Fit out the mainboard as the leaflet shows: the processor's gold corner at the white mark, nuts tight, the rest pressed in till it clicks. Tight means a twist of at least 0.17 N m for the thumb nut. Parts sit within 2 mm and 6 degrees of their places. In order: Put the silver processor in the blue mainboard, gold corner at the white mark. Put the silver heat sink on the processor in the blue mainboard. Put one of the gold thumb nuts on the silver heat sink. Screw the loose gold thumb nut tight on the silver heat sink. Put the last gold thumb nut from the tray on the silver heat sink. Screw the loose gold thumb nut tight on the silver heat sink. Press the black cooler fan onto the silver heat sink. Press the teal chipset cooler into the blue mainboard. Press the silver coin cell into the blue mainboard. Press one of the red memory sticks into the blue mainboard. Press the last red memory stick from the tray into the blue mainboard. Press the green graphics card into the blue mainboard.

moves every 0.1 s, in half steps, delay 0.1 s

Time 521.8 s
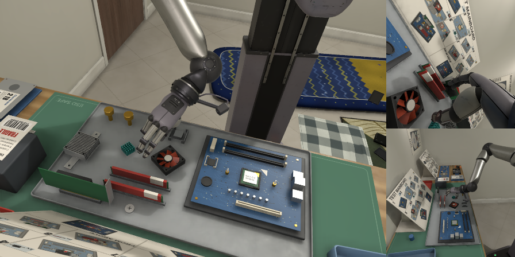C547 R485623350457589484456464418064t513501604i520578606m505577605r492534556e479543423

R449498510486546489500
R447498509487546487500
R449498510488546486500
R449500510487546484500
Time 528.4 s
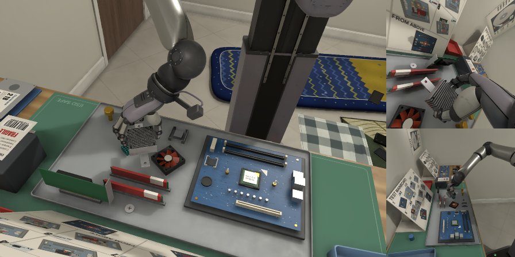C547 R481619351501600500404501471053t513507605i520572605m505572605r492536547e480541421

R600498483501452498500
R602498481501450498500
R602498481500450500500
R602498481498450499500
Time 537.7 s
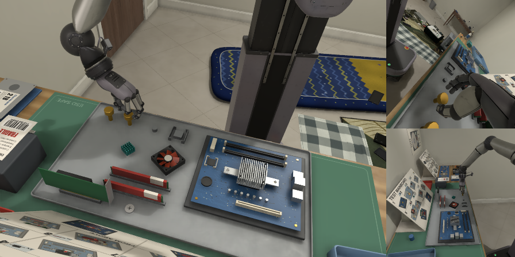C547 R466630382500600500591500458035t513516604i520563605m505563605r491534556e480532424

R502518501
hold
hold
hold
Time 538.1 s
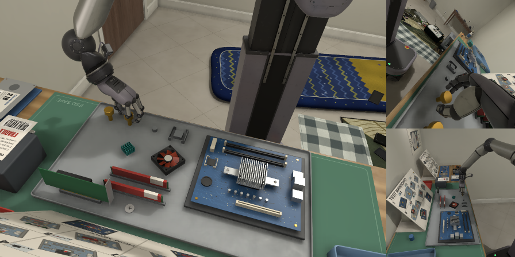C547 R466633382500600500591500457035t513516604i520563605m505563605r491534556e480535425

hold
Rt500508500i500492500m500493500
Rt500503500i500497500m500498500
Rt500507499i500497500m500497500r500500499
Rt500504500i500495500m500496500
Ri500496500
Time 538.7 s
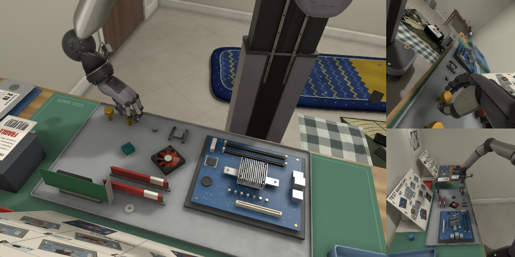C547 R466633382500600500591500457026t513520604i520559605m505559605r491534556e480536425

Ri500495500
R503500500t499500500i500499500m501500500
Rt500507498i500497499m500498499
Rt501513496i499494498m500495498r500500497
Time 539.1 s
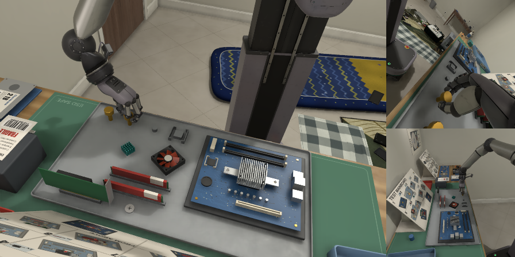C547 R466633382500600500591500458021t513522605i520555606m505556605r491534555e480536425

Rt502517495i499492498m500493497
R502498501t502515496
R502496501i499492498m500492498r500500498
R502488501r500500498
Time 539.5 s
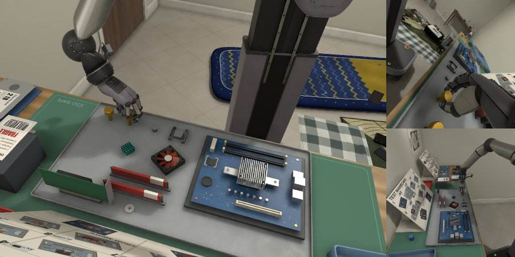C547 R466633382500600500591500457018t513525604i520555605m505556605r491534552e480536425

R503480500r500500498
R503472500t501515495r500500498
R503470500
R503472500r500501498
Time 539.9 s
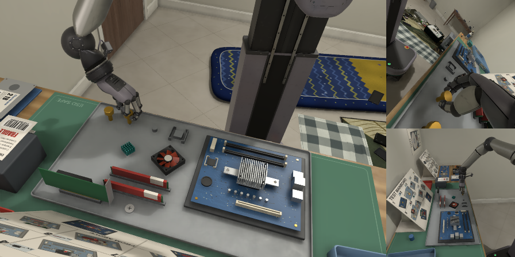C547 R466631382500600500591500458018t513524604i520555605m505555605r491534550e480533425

R502482501
hold
hold
Rr500501499
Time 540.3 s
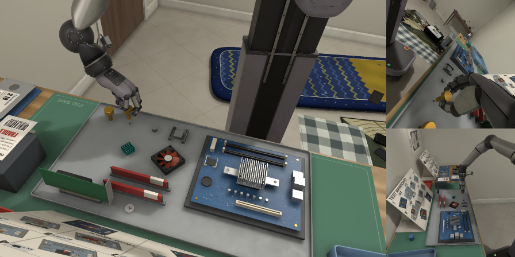C547 R466628382500600500591500458018t513525604i520555605m505555605r491535548e481530424

hold
R504496498500498500500
R515490494500492500500
R530482485500484500500
R550476476500472500500
R566472465500464500500
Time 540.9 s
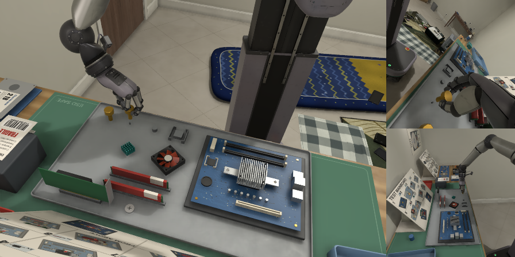C547 R468627381501600500592500461018t513525604i520555605m505555605r491536547e481530424

R578474460501456498500
R584474455501452498500
R587476454502450497500
R588476453502450497500
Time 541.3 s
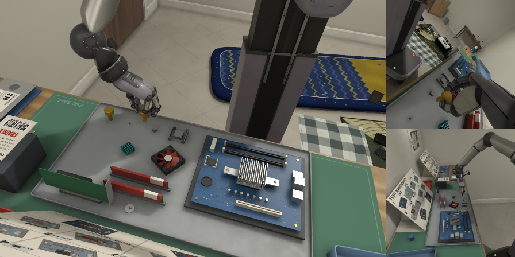C547 R479623375501600501598499483018t513525604i520555605m505555605r491536547e484526418

R590478454501450498500
R590478454500450497500
R590478454500450497500
R590480454500448497500e546490432
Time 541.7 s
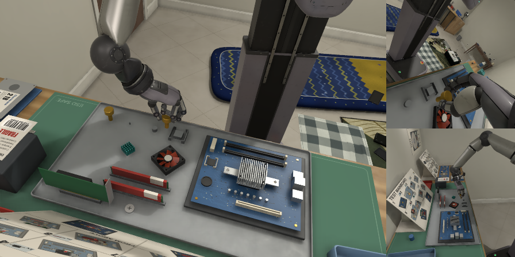C547 R494619367501600502599498511018t513525604i520555605m505555605r491536547e488523409

R588480453500450497500e553490430
R590482454501450496500e555496431
R590482454501450496500
R589482456501450496500
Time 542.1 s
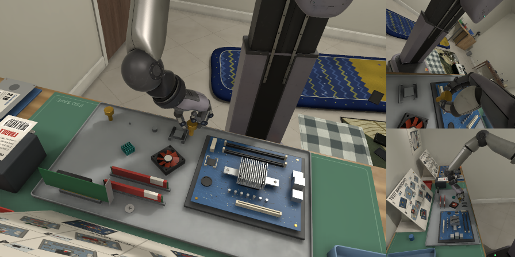C547 R508616359502600503592497540018t513525604i520555605m505555605r491536547e496522398

R589484456498450496500
R589484456498450496500
R590486454498450496500t502514495m499492496
R590490454500450497500
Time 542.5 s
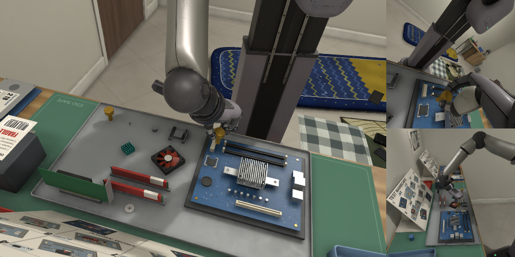C547 R522614352504600504576495564018t513525604i520555605m505555605r491536547e506523388

R588496453500450497500
R587500454498450496500
R586506456498452496500
R584514459498454496500
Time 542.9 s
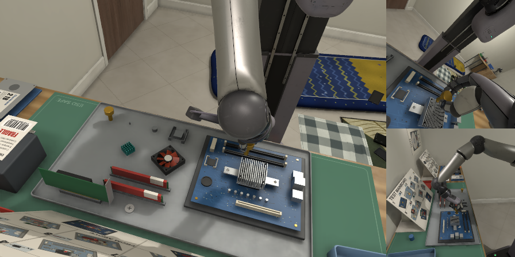C547 R537613344504600505555494583018t514524604i520555605m504554604r491536547e519526379

R574528464498460496500
R563542468498466496500
R545546479498476499500
R530540488498484499500
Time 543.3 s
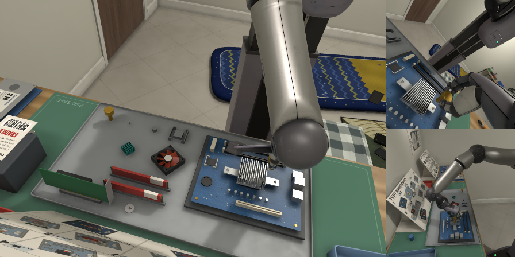C547 R549617337506600505533493594018t514524604i520555605m504554604r491536547e531535372

R515526497
hold
Rt500515496m500493498
hold
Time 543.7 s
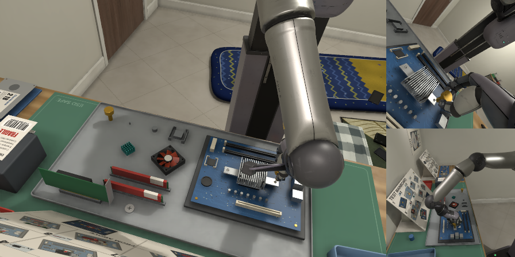C547 R553623335506600506526493596018t514524604i520555605m504554604r491536547e536541371

hold
hold
hold
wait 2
R500496503
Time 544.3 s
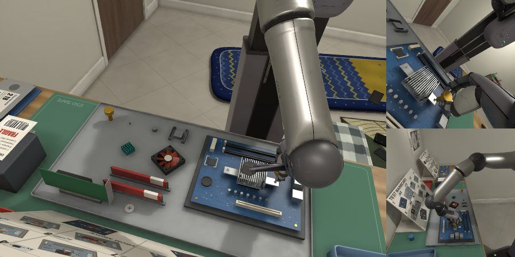C547 R553623335506600505526493596018t514524604i520555605m504555605r491536547e536541371

hold
hold
hold
R503500505494500508500
R504502508490500513500
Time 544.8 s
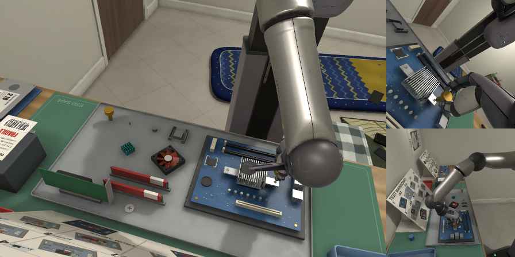C547 R553622335506600505526493596018t514524604i520555605m504555605r491536547e536541371

R504502508488500511500
R503502505
R502502504
R502502501
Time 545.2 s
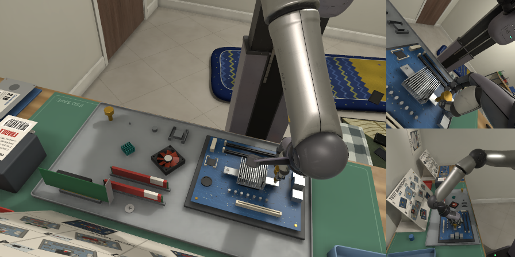C547 R553623336500600500526500596018t514524604i520555605m504555605r491536547e536537371

R502504501
R503506502
R503506502
R503506502t499514496
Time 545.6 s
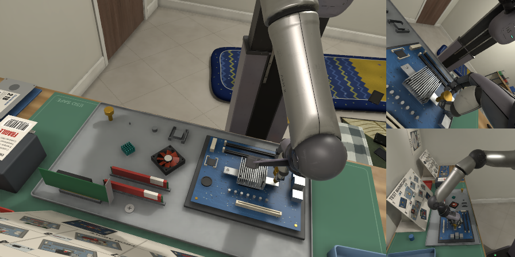C547 R553624336500600500526500596018t514524604i520555605m504555605r491536547e536538371

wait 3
Rt500516495
hold
hold
R502498501502510501500t501523491i498489496m500490495
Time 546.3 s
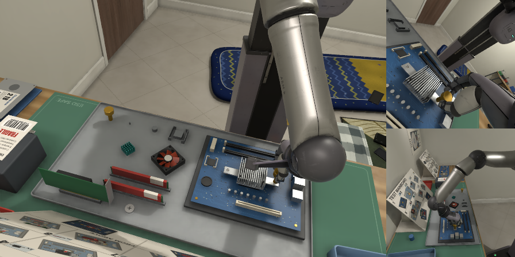C547 R553625336500600500526500596018t513524604i520554605m504554605r491536547e536538371

R502498501502528501500t502526490i498488496m500489495
R502500501500564500500t502528489i498486495m500487494
R503500502499600502500t503528488
R502498501500624500500
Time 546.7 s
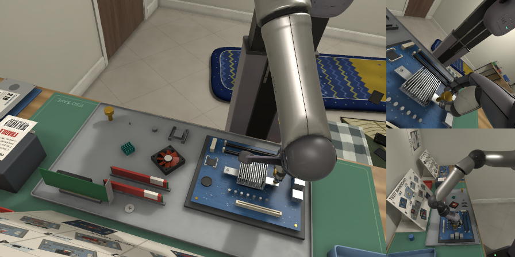C547 R553625336500600500546500589017t512524604i520553605m505554605r491536547e534538371

R502498501500634500500t503526490e419452535
R502498501500638500500
R502498501500638500500t502524491i497488496m500488495
R502498501500638500500t502523491i497489496m500489495
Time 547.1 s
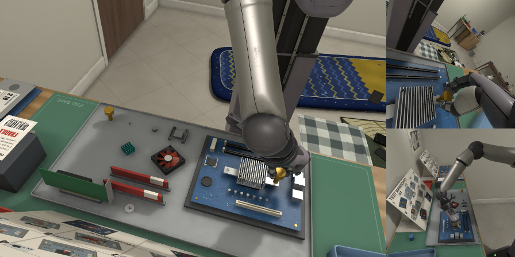C547 R553625336500600500594500533017t512524604i521553605m505554605r491536547e521531376

R502498501498638499500t502522492m500489496
R502498501498638499500t502521492i498489497m500490496
R502500501500638500500
R502500501500638500500
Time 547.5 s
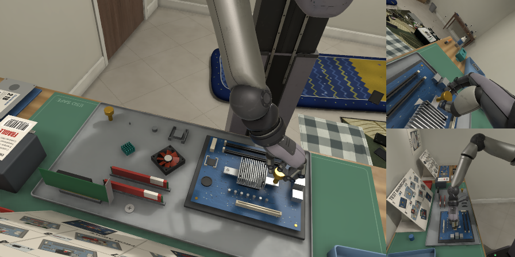C547 R553625336501600500590500456017t512524604i520553605m505554605r491536547e510524384

R502500501502638501500t503521493e445538531
R499500502499638502500
R499500502500636503500t504520493i498491497
R499500502500638503500
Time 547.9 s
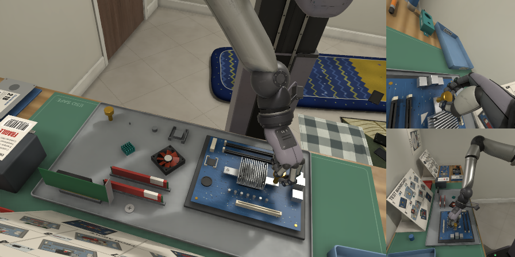C547 R553625336501600500532500405017t512524604i520553606m505555605r491536547e502528389

R500500503499638502500m500490496
R500500503499638502500i499489496
R502500501499638502500t502521493
R502500501499638502500
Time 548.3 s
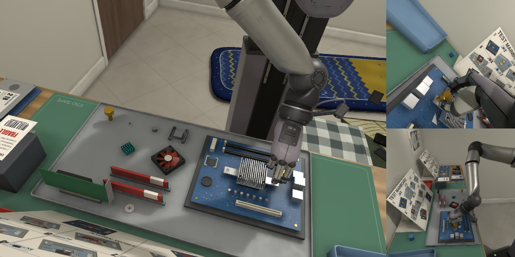C547 R553625336501600500455501411017t514524604i520554605m505554605r491536547e507534383

R502500501499638502500t501522492i498488496
R502500501500638500500
R502500501502638501500t502522492e557546473
R500500503502638501500
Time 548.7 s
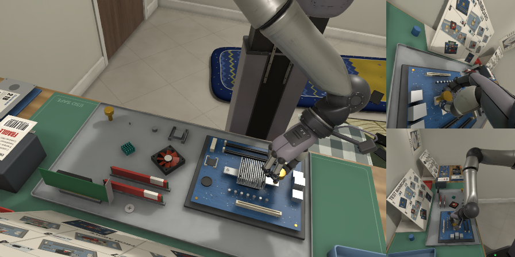C547 R553625336501600499405500469017t513524604i521553605m505554605r491536547e520539376

R502500504502636501500
R502500504500636500500
R502500504500636500500
R500500503500638500500
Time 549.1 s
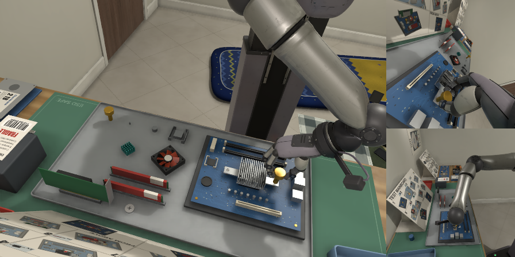C547 R553625336500600500411500546017t513524604i521553605m505554605r491536547e528547372

R502500501500630500500
R502498501500594500500
Rt503521492i497490496
hold
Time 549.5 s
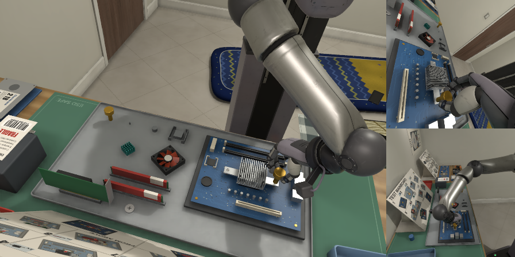C547 R553625336500600500459500591017t513524604i521553605m505554605r491536547e530553372

hold
Rt503523492i498488497m499489496
Rt503524491i498487496m499489495
R503500502t501513496i499493498m500494498
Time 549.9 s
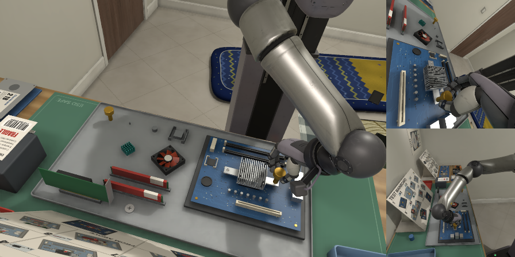C547 R553625336500600500462500593017t513524604i520554605m505554605r491536547e529553372

R503500502500498500500t500499500i500500499m501500500
R503500502500492500500t500498500i500502500m501502500
R503500502500486500500t500497500i500503500m500503500
R502498501500460500500t500497500i500504500m500504500
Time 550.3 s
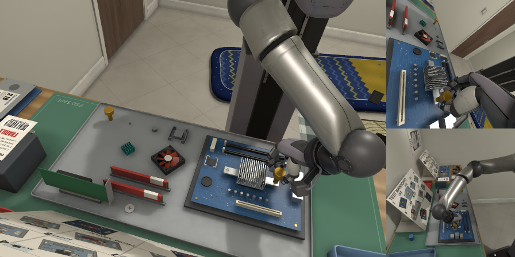C547 R553625336500600500460500592021t514522604i520555605m505556605r491536547e529553372

R502498501499424502500t499496500i500505500m500504500r500499502
R502498501499390502500i500503500r500499504
R503498502500372500500m500502500r500498505e485466503
R502498504500366500500r500499505
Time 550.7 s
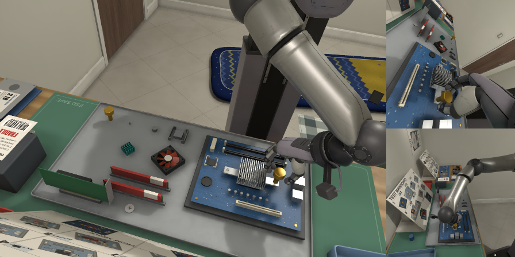C547 R553625336500600500425500566029t513518604i520560605m505560605r491535550e530550372

R502496504500364500500r500499504
R500496503500364500500r500500503
R502498504500364500500
R502498504500364500500e445462525
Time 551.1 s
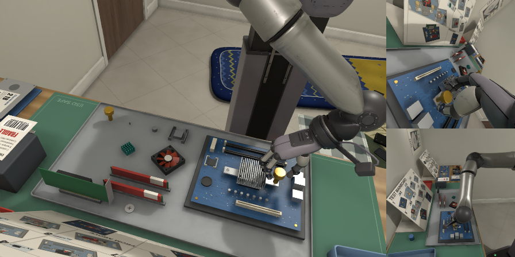C547 R553625336500600500400500495030t513518604i520560605m505561605r491534555e525544373

R502498504500364500500i500501500
R502498504500364500500
R503496502500364500500
R503498502500366500500
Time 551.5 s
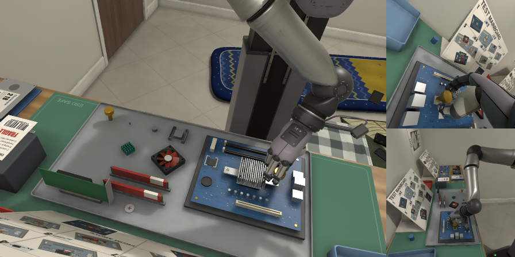C547 R553625336500600500433500426031t513518604i520561605m505561605r491534555e515537378

R502498501500364500500e423478559
R500498503500364500500
R499498502498364499500
R499498502498364499500
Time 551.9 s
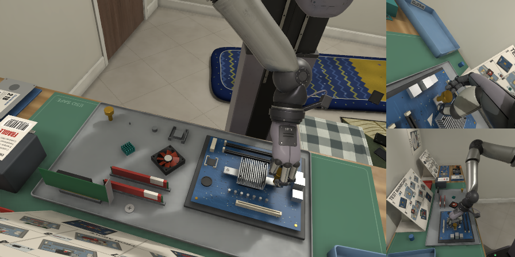C547 R553625336500600501505501400031t513518604i520561605m505561605r491534555e503532387

R500498500498364499500
R501496498498364499500
R500494497500364500500
R498496499500364500500
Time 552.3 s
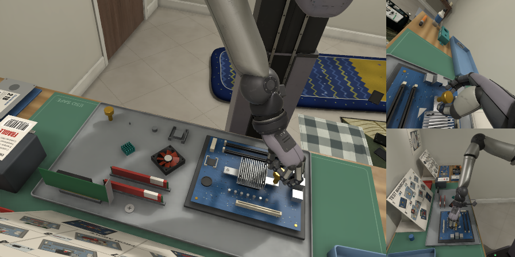C547 R553625336500600499574500432031t513518604i520561605m505561605r491534555e505525388

R499496502502364501500
R500498503502364501500
R502498501502364501500e570544451
R503498502502366501500t500505500i500495500m500495500
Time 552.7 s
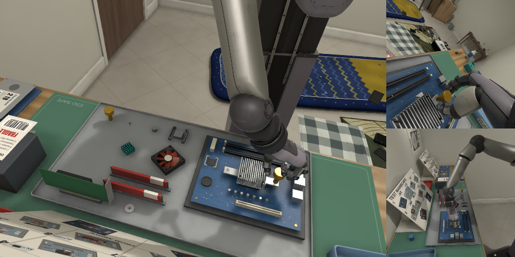C547 R553625336500600499600500504031t513518604i520561605m505561605r491534555e515525381

R503498502503366500500
R503498502503388500500i500495500m500495500
R503498502503426500500t500504500i499495500m500495500
R503498502502472501500t500504500i499495500m500501500
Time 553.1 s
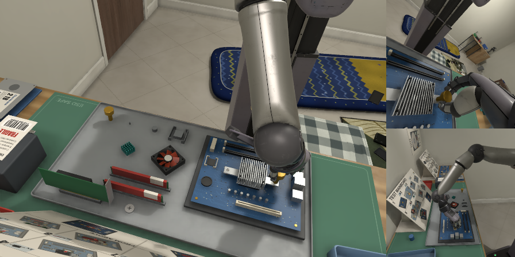C547 R553625336500600500572500569022t513522604i520556605m505556605r491534555e527534374

R500498503500506500500t500504499i499497499m500498499
R500498503499544502500t501516495i499492497m500493497r500500498
R500498503500586500500t502526489i498487495m499487494
R500498503500620500500t502521492i499489496m499490496r500500497e434450535
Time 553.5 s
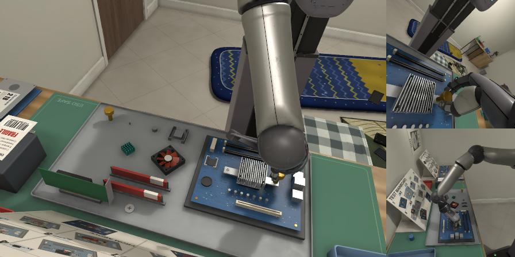C547 R553625336500600500576500565018t512524604i520554605m505555605r491534554e528535373

R502498504500638500500t503522492i498488496m499489496
R503496502500644500500t503523491i498487496m500488496r500500498
R503496502500646500500t504526490i498486496m500487495r500500498
R502498501500646500500t504529487i498485495m500486494r500500498
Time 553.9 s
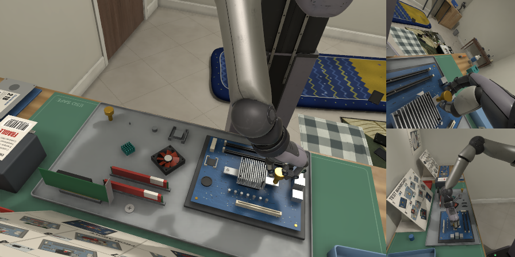C547 R553625336500600500600500494017t512524604i520554605m505554605r491534552e517526379

R502498501500646500500i498486495r500500498
R502498501500644500500t504526489i498487495m500488495r500501498
R500498503500644500500t504524491i498489496m500489496r500501498e433554536
R500498503500644500500t504523491r500501498
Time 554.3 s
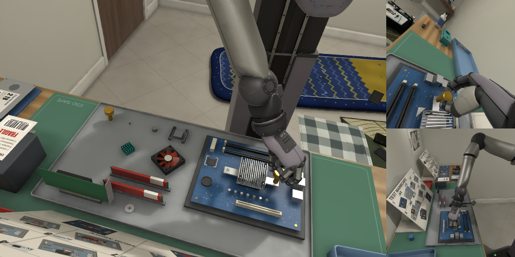C547 R553625336501600500563500422017t511524604i521553605m505554605r491534549e506524387

R500498503500644500500t505522492i498491497m499490496
R500498503499646502500t505520493r500501499e530546462
R503498502499646502500t504519494m499490496r500501499
R503498502499646502500
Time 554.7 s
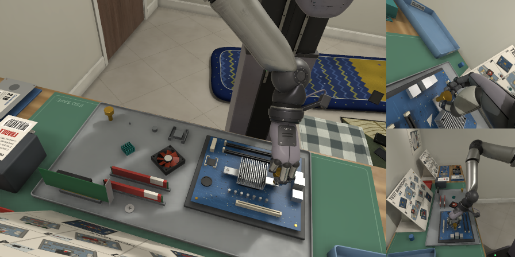C547 R553625336501600501485501401017t513524604i521554605m505554605r491536547e502533387

R503498502499644502500
R503498502500644503500
R502498501500644503500e574544459
R502498501502646501500
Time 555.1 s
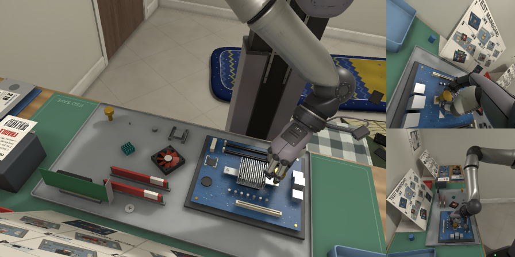C547 R553625336501600500417500445018t513524604i521554605m505554605r491536547e515538378

R502498501500646500500
R503498502500646500500i498491497m500492496
R503498502500644500500
R502498501500644500500m500492497
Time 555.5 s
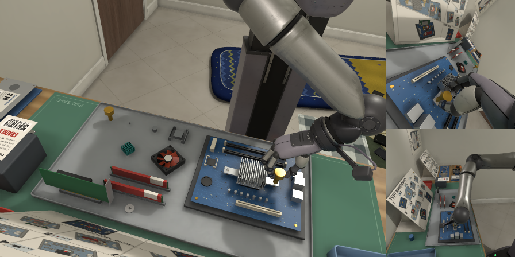C547 R553625336500600500403500525018t513524604i521554605m505554605r491536547e525546373

R502498501500644500500t503520493
R502498501502620501500
R502498501502576501500t503521493i498490497m499490496
hold
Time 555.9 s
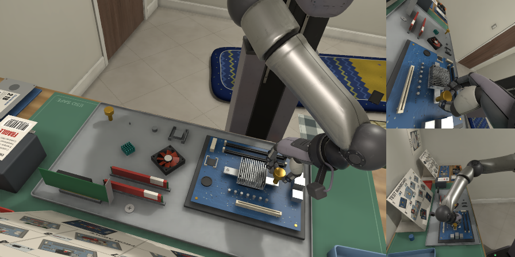C547 R553625336500600500448500585018t513524604i520554605m505554605r491536547e529552372

Rt503521492
Ri498489496
hold
Rt502516495i499492497m500493497
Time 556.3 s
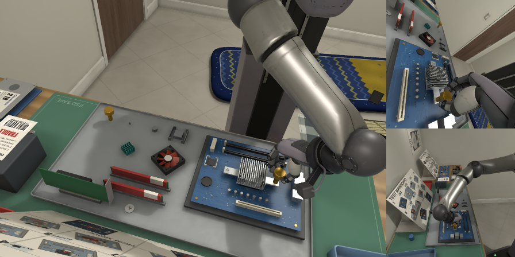C547 R553625336500600501455499589017t513524604i520554605m505554605r491536547e530554372

R502498504497498500500t501505499i500497499m500497499
R502498504497494500500t500499500i500501500m500501500
R502498501500488500500t500498500i500502500m500502500
R502498501500476500500t500497500i500504500m500504500
R502498501500442500500t500497500i500504500m500505500
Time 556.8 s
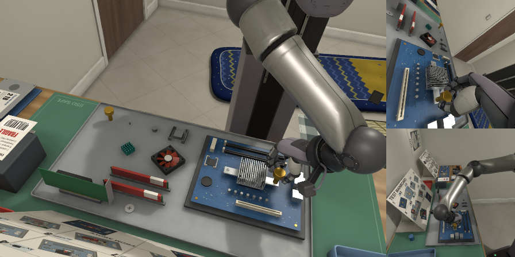C547 R553625336500600500453500588021t513522605i520556605m505555605r491536547e529553372

R503498502500404500500t499496500i500504500r500499504e492478501
R502498504500376500500r500498505
R503498502500366500500r500498506
R502498504499362502500m501501500r500499505
